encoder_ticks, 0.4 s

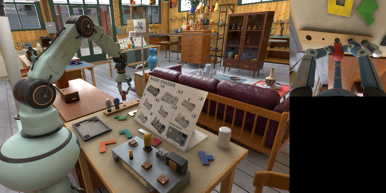R joints -21 39 88 -2 49 -133, 524 200 122, -1 0 -100, -91 41 0, 25, tips 0 -20 146, 18 10 147, -18 10 147. Torso joints 319. Base. Camera -58 -817 565, 56 74 -38, 78 -62 -5
1811,2497,3051,2024,2605,531,25,0,-20,146,18,10,147,-18,10,147,319,0,0,2048

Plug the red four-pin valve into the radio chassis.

1864,2428,3173,2024,2552,909,10,0,1,135,-8,-5,130,7,-4,131,319,0,0,2048
